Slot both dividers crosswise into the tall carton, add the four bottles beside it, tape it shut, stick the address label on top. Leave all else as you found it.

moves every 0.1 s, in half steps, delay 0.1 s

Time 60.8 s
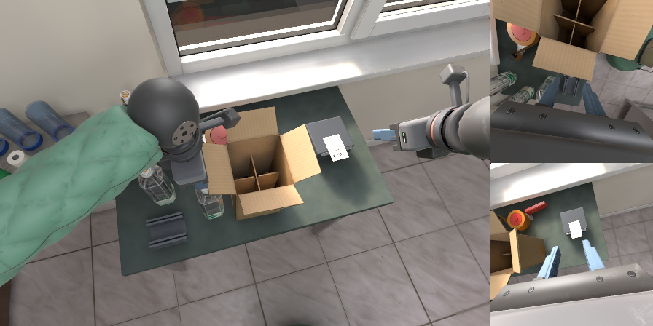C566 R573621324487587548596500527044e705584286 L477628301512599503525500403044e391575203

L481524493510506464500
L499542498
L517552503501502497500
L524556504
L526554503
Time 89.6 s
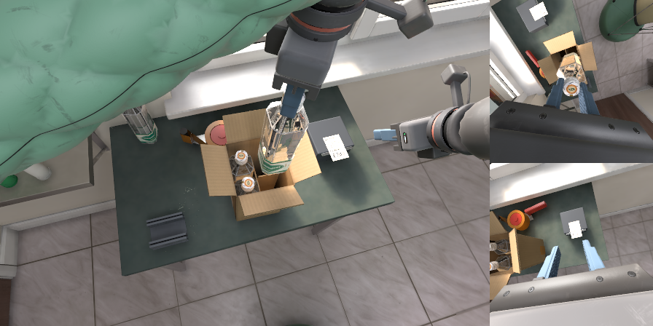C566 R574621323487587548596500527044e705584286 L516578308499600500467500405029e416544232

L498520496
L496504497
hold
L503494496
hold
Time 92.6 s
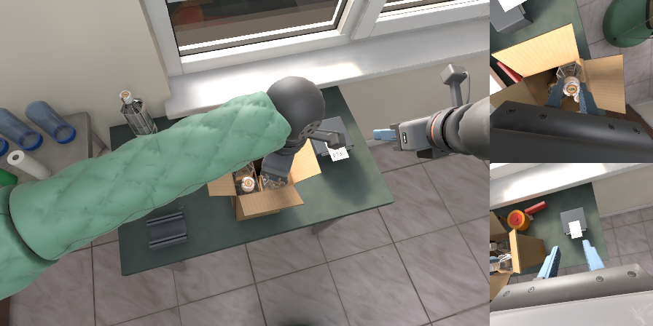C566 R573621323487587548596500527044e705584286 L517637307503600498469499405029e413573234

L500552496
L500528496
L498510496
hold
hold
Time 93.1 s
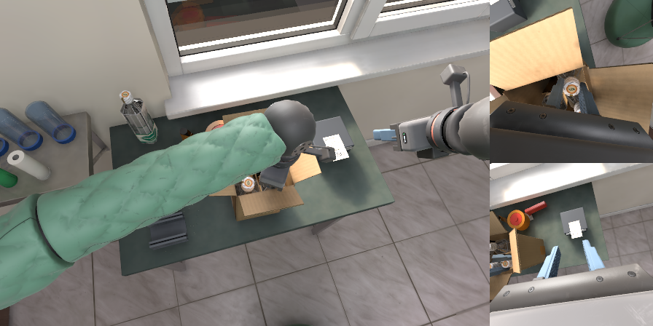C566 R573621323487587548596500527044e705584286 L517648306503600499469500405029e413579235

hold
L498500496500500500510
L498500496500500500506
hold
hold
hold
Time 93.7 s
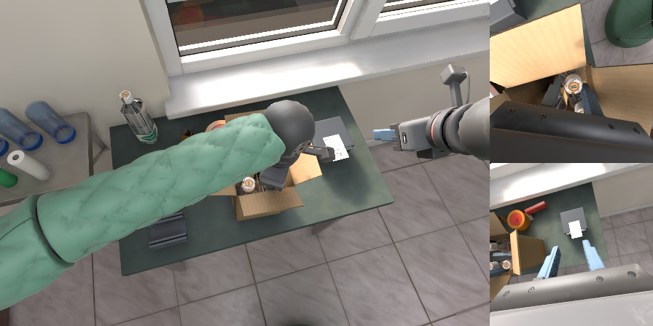C566 R573621323487587548596500527044e705585286 L517648307503600499469500405038e413580234

hold
L499494498
L499476498
L499454498
L497428499
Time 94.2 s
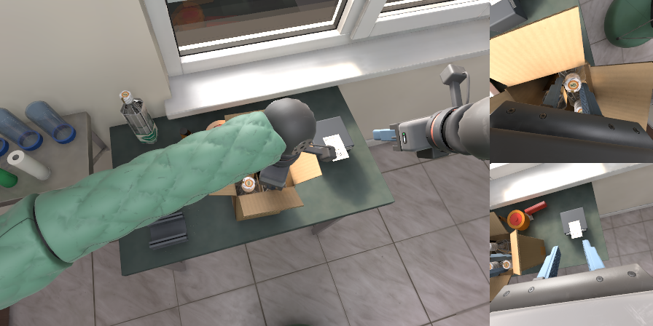C566 R573621323487587548596500527044e705585286 L517645306503600499469499405035e413579234

L492410502500498500500e500456500
L467416515500488500500
L439438531502476499500
L412470544504466498500
L395490554504460498500
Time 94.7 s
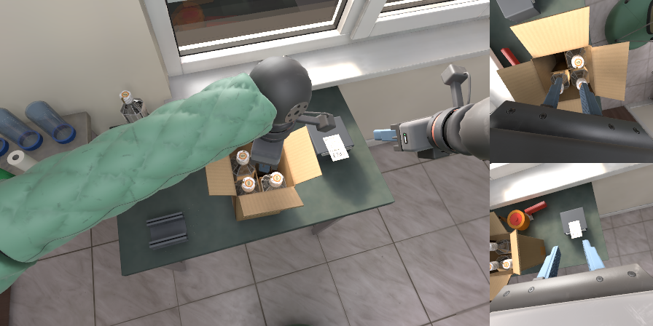C566 R574621323487587548596500527044e705584286 L509628311503600500480500402035e410570232

L390502557504456498500e476510472
L391504559505456497500e480508476
L391502559505456496500e484512481
L391502556505456496500e490514487
L388502558503456496500e494512492
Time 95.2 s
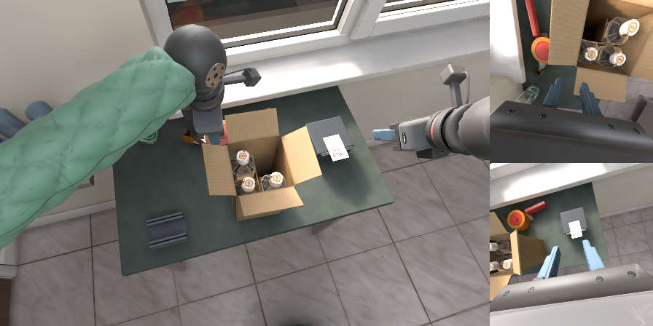C566 R573621323487587548596500527044e706584286 L481628326505600504518503402035e403571223

L387502560503456496500e496512497
L389502559505456496500e502514504
L389500559505456496500e503512507
L388504558504456494500e507520514
L391500560504456494500e514514520
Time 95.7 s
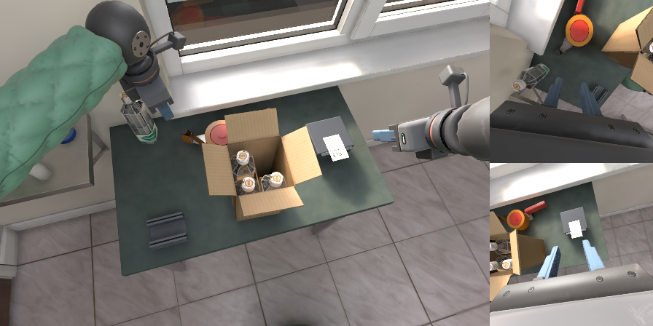C566 R573621323487587548596500527044e706584286 L453630342507599508554503416035e400573219

L391504559504456494500e517516527
L395502559504458494500e523516534
L405506552502462495500e527512538
L423514543503466496500
L456520530502480499500
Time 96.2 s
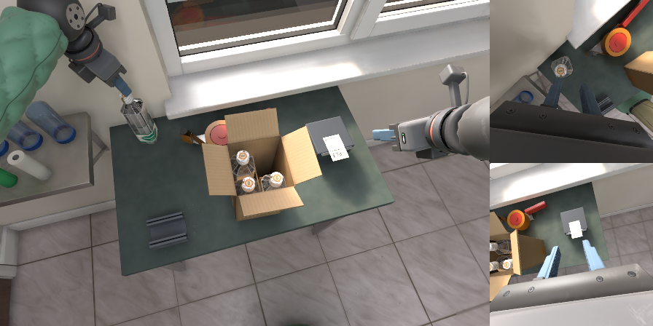C566 R573621323487587548596500527044e706584286 L426632357509599513581500441035e402575222

L484526514502492499500
L498520505
hold
L502500499
hold
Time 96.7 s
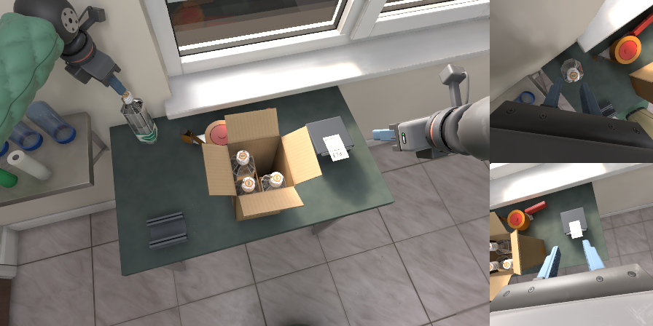C566 R573621323487587548596500527044e706584286 L421636360509598515585500447035e404577224

hold
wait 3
L504496498
L504496500
hold
hold
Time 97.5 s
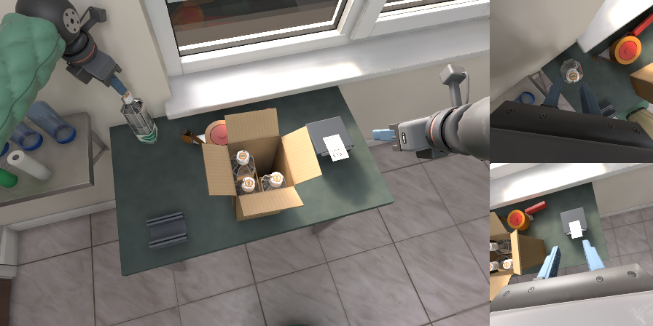C566 R573621323487587548596500527044e706584286 L422637360509598515585500447035e405577225

hold
L504512500500500500510
L508528503
L511542504
L511546504
L508540503
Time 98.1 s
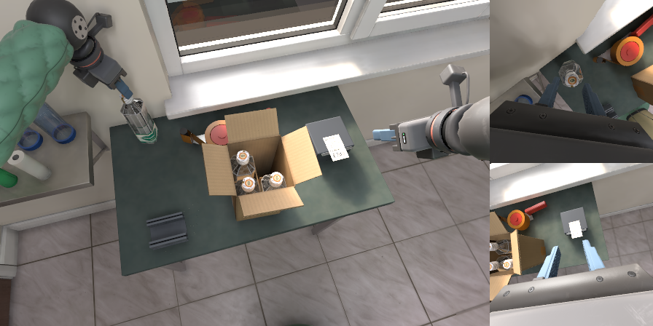C566 R573621323487587548596500527044e706584286 L423642361509599515585500447045e406580226

L505530502
L503516501e521508525
L502506499e519506522
hold
hold
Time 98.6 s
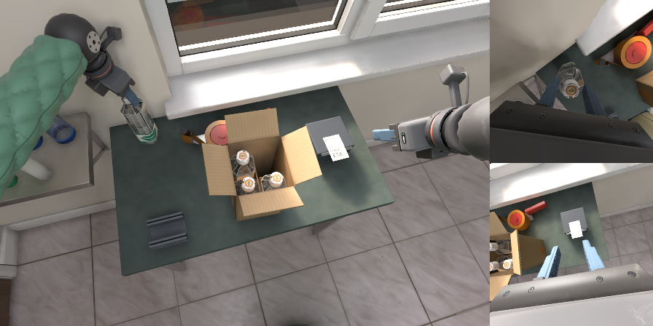C566 R573621323487587548596500527044e706584286 L424649362509599515585500447045e407583227

hold
hold
L501496497500500500460
L501496497500500500460
L501496497500500500460
hold
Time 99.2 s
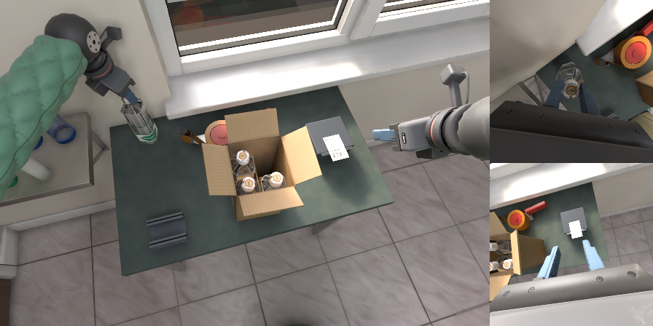C566 R573621323487587548596500527044e706584286 L424650362509599514585500447029e407583227

L501488497
L501472497
L503450496
L505430496
L519412489
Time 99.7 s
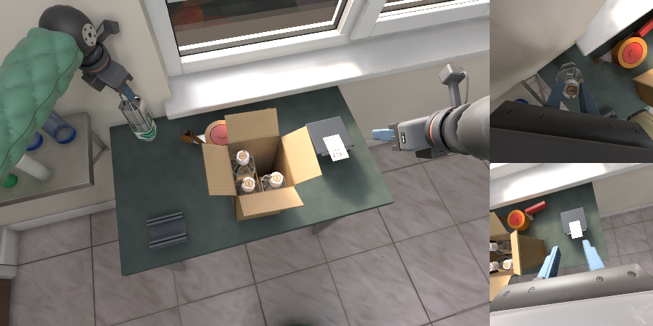C566 R573621323487587548596500527044e706584286 L424644362509599514585500447029e407581227

L543400478500496500500e504462509
L561396471500494500500e503454501
L570396467500494500500
L572394466500494500500
L573392468500492500500
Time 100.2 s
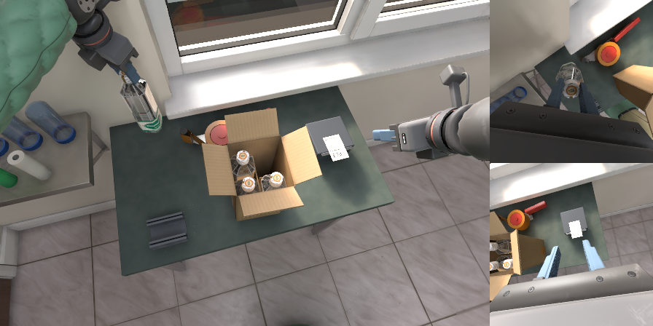C566 R573621323487587548596500527044e706584286 L437620356508599515587501450029e404571224

L572394466500492500500e512458512
L572392466500494500500e515454513
L576390464499494498500e518454516
L576396464499494498500e520464519
L581400461500492500500e524458522
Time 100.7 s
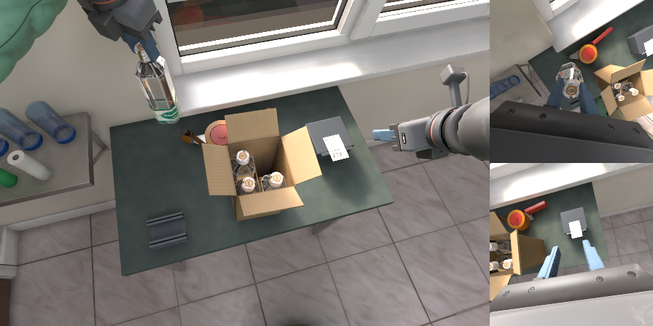C566 R573621323487587548596500527044e706584286 L455595348507599515590500456029e404559222

L589410458500492500500e522464518
L599424453500492500500e526466523
L607442449500492500500e528472527
L609462446500494500500e525482526
L615478443499494498500e526486527
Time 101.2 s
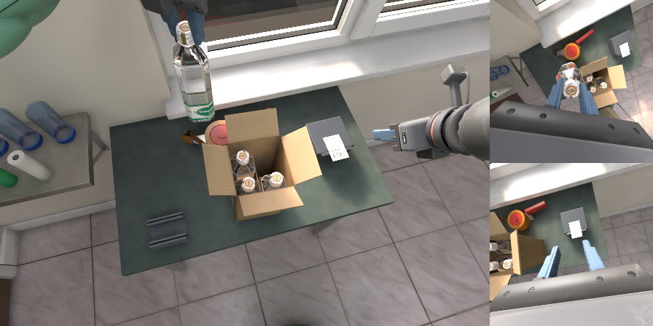C566 R573621323487587548596500527044e706584286 L480577337505599516593501462029e408548224

L617488442499494498500e531488532
L616494445499492498500e535490537
L604502448500494500500e532498536
L589512455500494500500e529502533
L558524468e521510525
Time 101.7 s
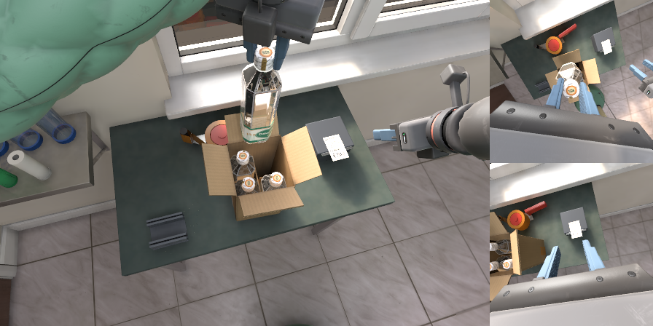C566 R573621323487587548596500527044e705584286 L508576324505599516595501468029e414544230

L527530483e510518517
L507526492e506518513
L498512496
L498500496
L498496496
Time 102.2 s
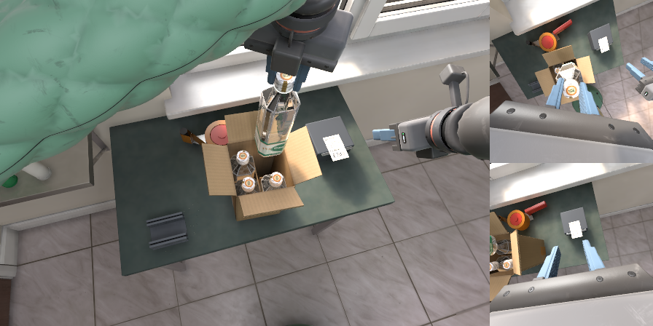C566 R573621323487587548596500527044e705584286 L514583322505599516595500469029e415545232

hold
hold
L498494496
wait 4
L497494495
hold
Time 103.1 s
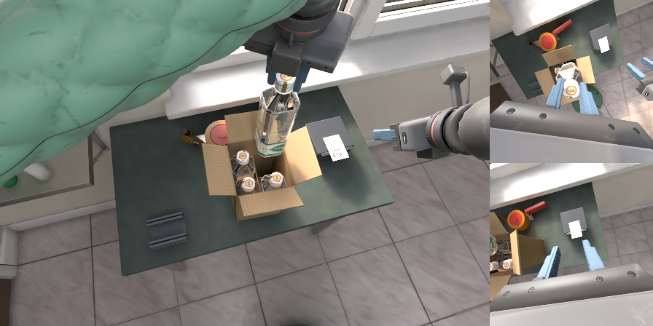C566 R573621323487587548596500527044e705584286 L514583321505599516595501469029e415545232

L496494495
hold
hold
hold
L499514494504500498500
L500538491505500496500
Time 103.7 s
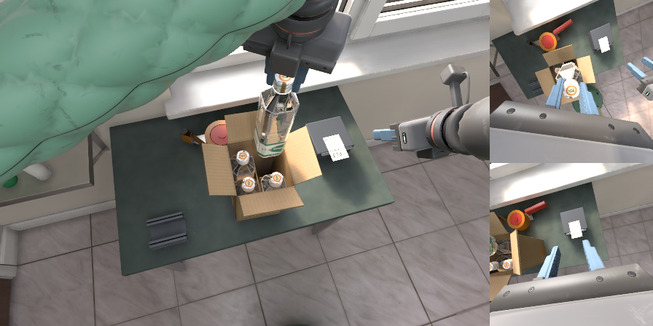C566 R573621323487587548596500527044e705584286 L514583321505599516595501469029e415546232

L499562489506500495500
L499570494506500495500e486548498
L498572496506500495500e488546499
L501568497506500495500e492548502
L500562496e495542503
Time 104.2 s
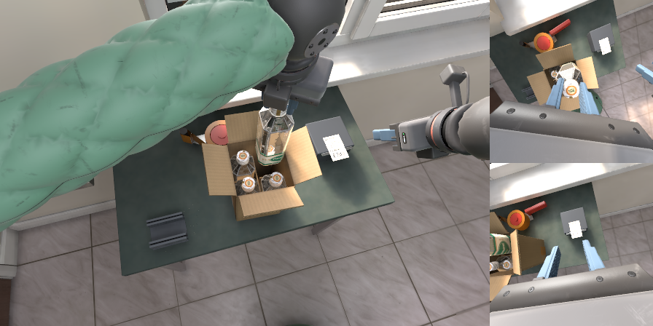C566 R573621323487587548596500527044e705584286 L514598321509597521595498469029e411554230

L500554496e502538508
L500556500500500500500e505532511
L502560504498500501500
L504572505497500504500
L505582506497500504500
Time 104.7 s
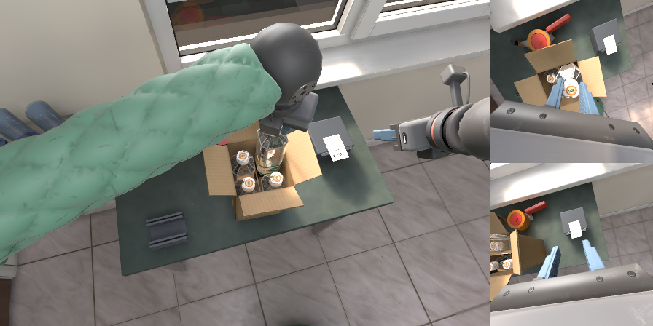C566 R573621323487587548596500527044e706584286 L514616321509597521595498469029e410563230

L504596505e514554520
L501596502498500501500e512550516
L499584498e508548512
L498574496e509548509
L498552496e509534509
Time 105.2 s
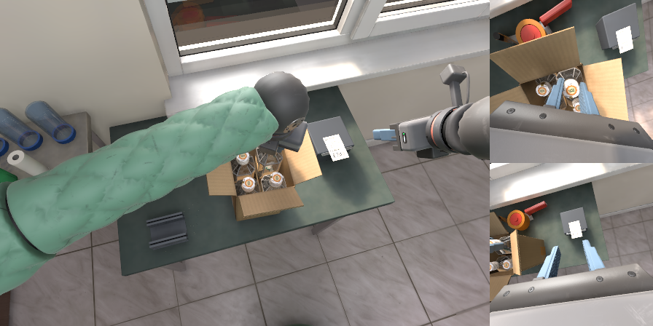C566 R573621324487587548596500527044e705584286 L515639323507598519595499469029e413573234

L498532496
L498510496
hold
hold
hold
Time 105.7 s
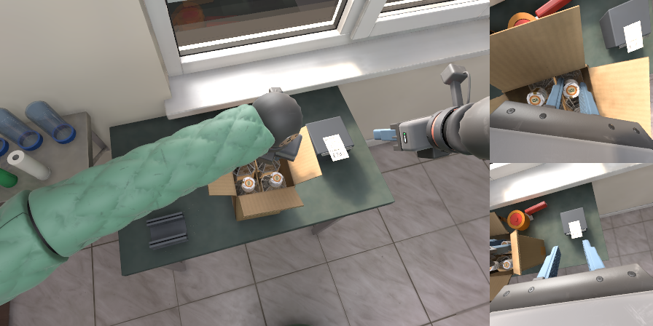C566 R574621323487587548596500527044e705585286 L515648322507598519595499469029e413578234

L498494496
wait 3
R498496496500500500472 L499498498500500500510
L499498498500500500506
hold
hold
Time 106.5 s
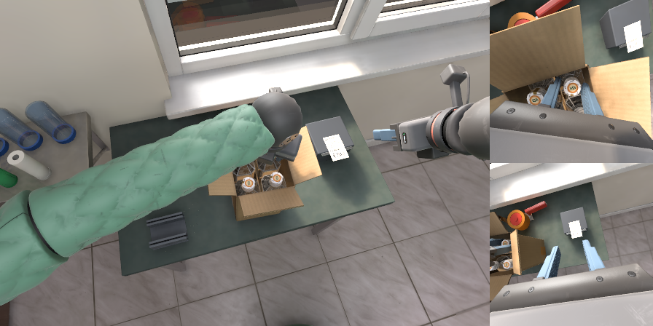C566 R573621323487587548596500527036e705585286 L515648322507598519595499469038e413578234

L499496498
R485504487 L499482498
R465510472500502500500 L499462498
R436522453500506500500 L496434497
R413534437500508500500 L493414494500502500500e499462498
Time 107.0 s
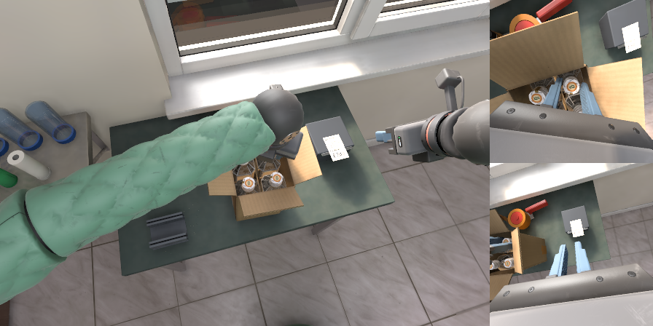C566 R571622321487587548596500526016e702586288 L515645323507598519595499469035e413576234

R411554443500508500500 L472414491502516495500
R429566467502508499500 L447434485502534490500
R454566491 L418462477505554482500
R476558505 L399486473509568478500
R493534508 L384500471515572475500e428554395
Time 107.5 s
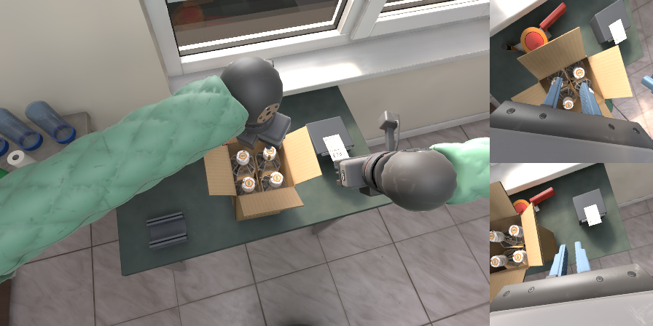C566 R552636312490587549598500520016e682595298 L506628320517597518586494449035e404572224

R499512503 L387502472517572476500e439548400
L389502471524572475500e447548403
Re498506501 L398506471526568475500
L422516480524554480500e478552444
L455534488519540484500e492546473
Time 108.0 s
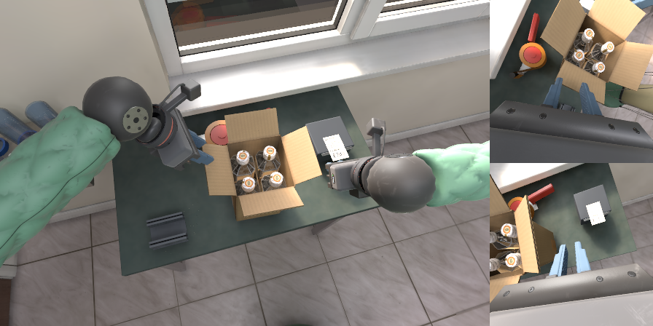C566 R551641313490587549598500520016e682598298 L477629313547587513538493408035e388583196

L493552494510522493500e504548500
L512546503e510532515
L521528501500502500500e511520519
L512514497500500500500e507512514
hold
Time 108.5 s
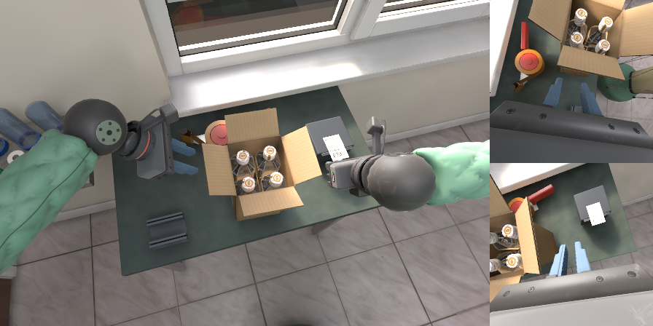C566 R551641313490587549598500520016e682597298 L473639312556582511520500402035e387591192

hold
hold
hold
R503498501 L504498500
L507498501
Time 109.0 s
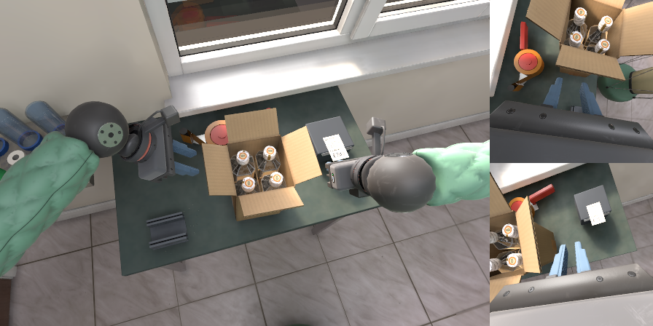C566 R551641313490587549598500520016e682597298 L473639312556582511520500402035e386591191

R504498500 L508498503
hold
hold
hold
R487496495 L521492501500500500482
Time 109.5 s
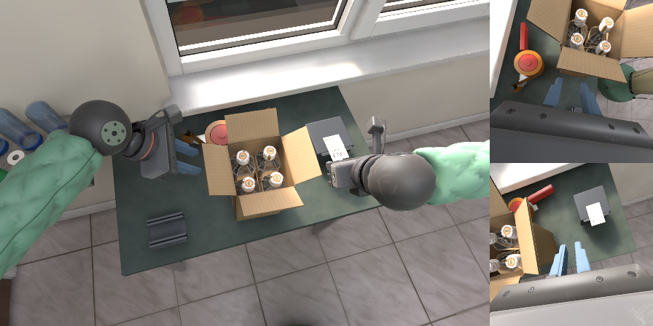C566 R551641313490587549598500520016e682597298 L474639313556582511520500402035e387591192

R474494492 L540484505
R469482490 L554474507
R474466492 L555468509
R470452492501500502500 L562464510e523492549
R464450490 L562466510e523490549
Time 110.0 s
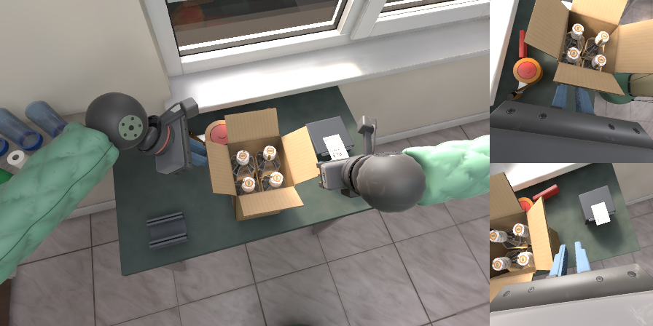C566 R545638312490587549598500520016e676596300 L483636314556582511520500402017e389591198

R455452488 L567474510e528496553
R447464487 L567492510e526504550
R439476484 L565512511
R438494485 L555528509
R440510486 L543534506
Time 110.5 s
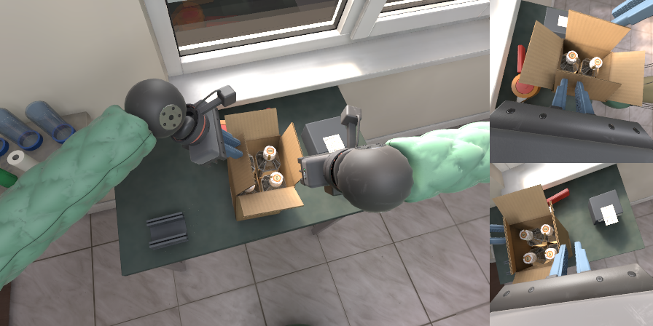C566 R533629309490586549598500520016e662592305 L498633317556582511520500402016e394589208

R446526488 L529536502
R453538489 L520526500
R457542489 L511512499
R452532487
R449518486
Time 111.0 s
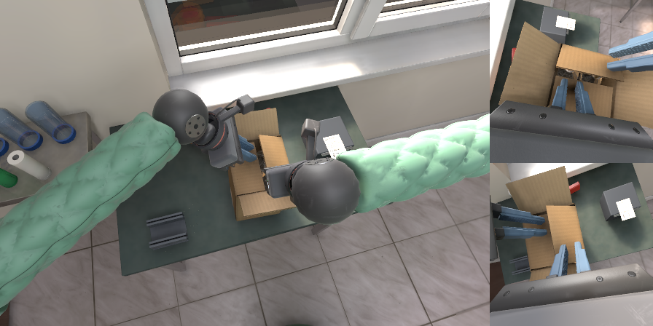C566 R520635307490586549598500520015e647596308 L505639319556582511520500402016e397593212

R457512489
R475510494 L499496498
R491508495 L494480501
L490458507501500502500
R504498498 L482430518e507476514
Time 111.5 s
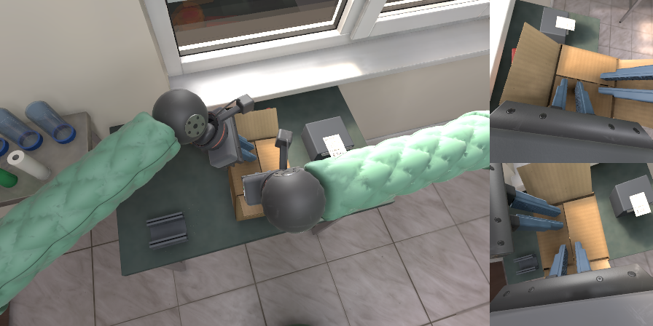C566 R511639305490586549598500520016e638598308 L504639319556582511520500402016e397592212

L477418531e509468520
L475436559e522476538
L474464585e539494559
L476486604e552508573
L478496603e553508570
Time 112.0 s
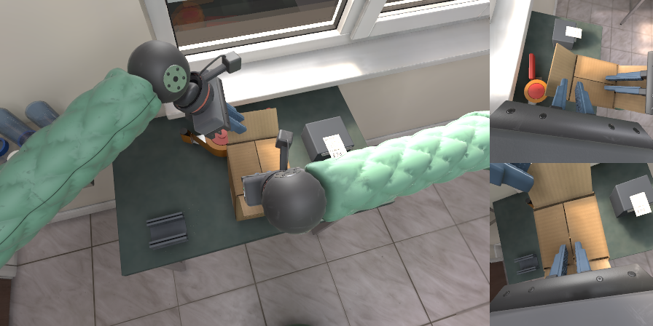C566 R511639305490586550598500520016e638598308 L498624331556582511520500402017e400586218

L480506589e550508563
L485520567
L494544529
L503568496
L505570482
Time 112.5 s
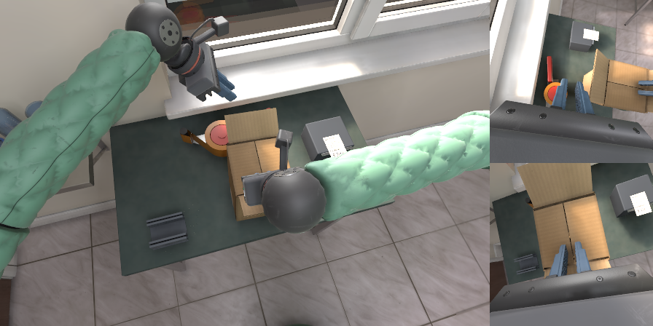C566 R511639305490587549598500520016e638598308 L493628350556582511519500402017e408588229

L505550482e504528500
L507514481
L507480477
L508458470
L509452463
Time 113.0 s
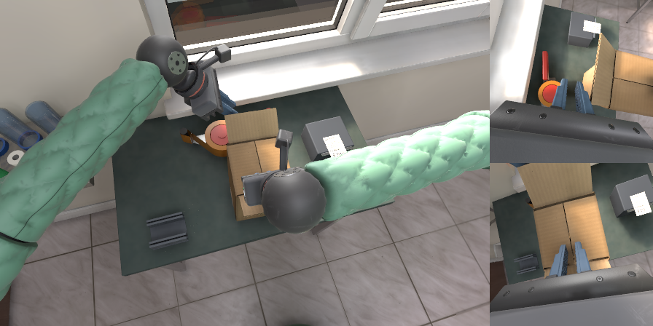C566 R511639305490586549598500520016e638598308 L494638346556582511520500402017e406592226

L511456457
L512462450e485486483
L513472443
L516482439
L516500439
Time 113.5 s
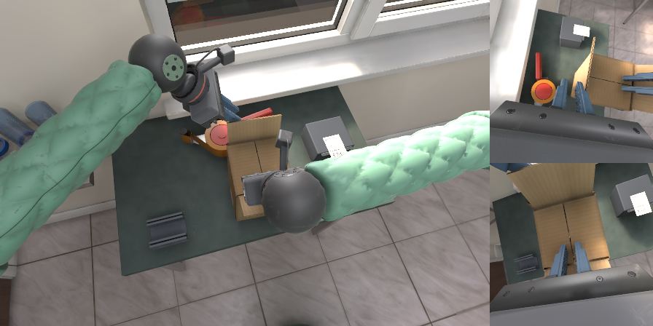C566 R511639305490586549598500520016e638598308 L496628335556582512520501402016e401587219

L515514442
L513530447
L511540457e492520484
L509544467e498522492
L506538480e501518497
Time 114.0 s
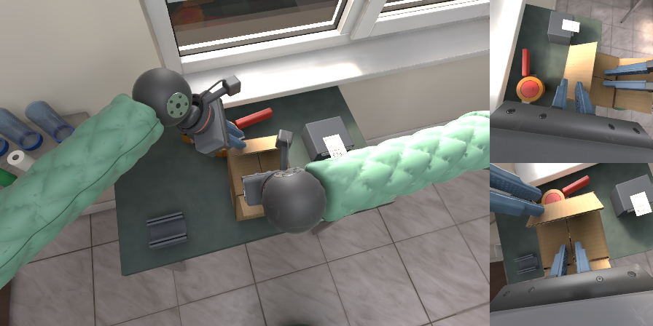C566 R511639305490586549598500520016e638598308 L499633322556582512520500402016e396590211

L506526488
L502510495
hold
hold
R510478493
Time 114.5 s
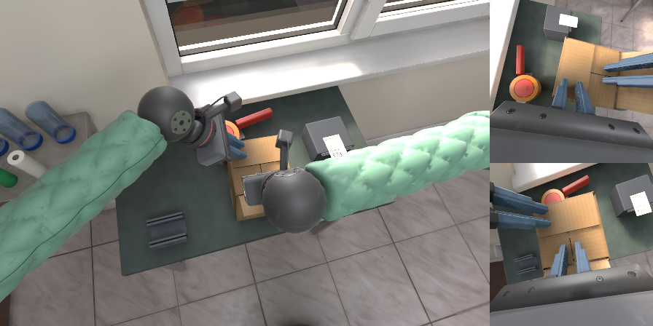C566 R511639305490586549598500520016e638598308 L499638319556582512520501402016e395591209

R516456483
R527428469
R534420455
R538434431e509438505
R534464409e501420506
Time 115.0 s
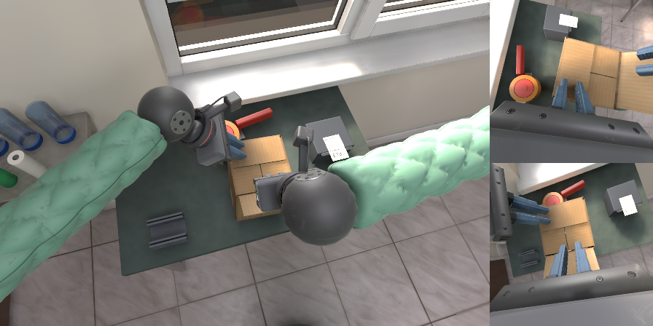C566 R516626298489586549598501520016e640591309 L499638319556582512520501402016e395591209

R530490400e489426505
R527506408e486444502 Le508510512
R519530442e492468502
R510546475e497492504 Le507498510
R504562500e503524501
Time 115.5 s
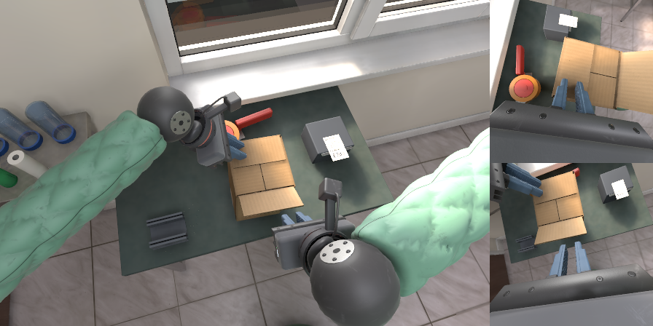C566 R522627279490586550598500520016e638574310 L499638319556582512520500402016e395591209

R500558513
R495528531
R494504543
R493482550
R493470550
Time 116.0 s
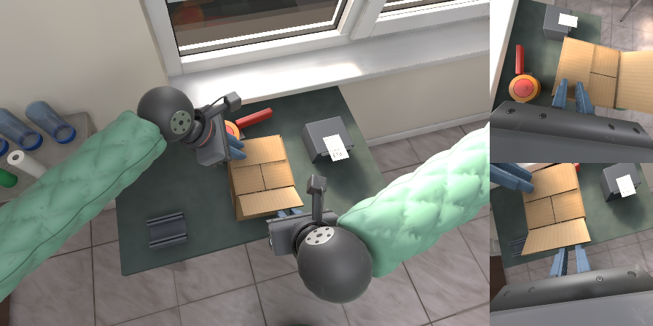C566 R521636285490586549598500520016e640578310 L499638319556582511520500402016e395592209

R490468553
R490470558
R489480561
R491494560
R491514555
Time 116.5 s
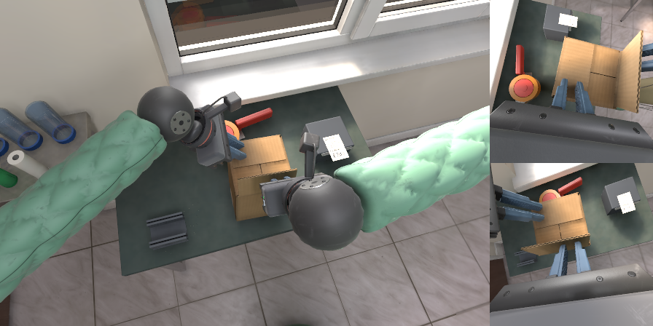C566 R518630300490587549598500520016e643574309 L499638319556582512520500402016e395592209

R494530547
R495538536500500500500
R498536523 L504502498
R499524512 L504498494
R502510504 L502492486
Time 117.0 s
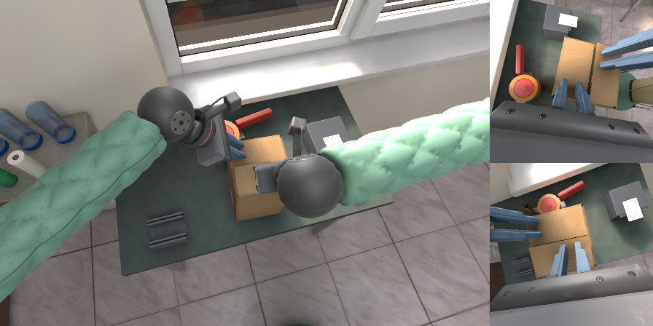C566 R516638309490587549598500520016e644578309 L499638319556582512520500402016e395592209

L502492471
L502494457
L503500459
L502504468
L503506483
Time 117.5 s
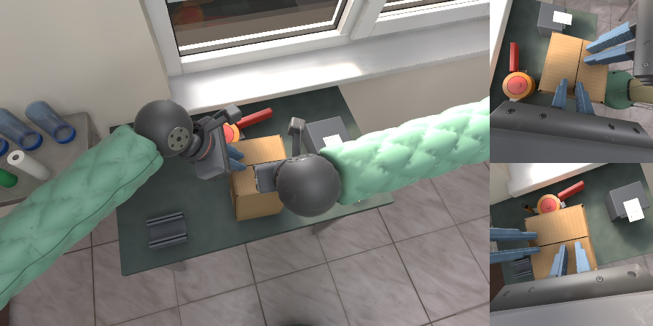C566 R516638310490587549598500520016e644578309 L499638311556582512520500402017e392592204

R503496496 L504508494
R504478489 L504506498
R507460486499502503500
R512450503494510505500
R517454532489522510500
